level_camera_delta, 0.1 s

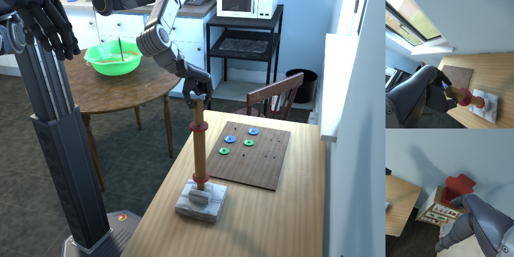R -265 215 604, 0 100 0, 84 0 -54, 96, tips 15 -12 123, 21 106 124, 4 106 125, -13 107 122, -28 104 102. L -4 515 895, 0 100 0, -89 0 -46, 18, tips 15 -24 124, 16 -71 125, 6 -44 74, -10 -40 66, -21 -39 60. Base. Camera 933, -2 56 83, 100 4 0

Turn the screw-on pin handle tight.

R500500500500500500500 L500500500500513500497t500497500i500503500m500500500r500500500l500500500 B500500500
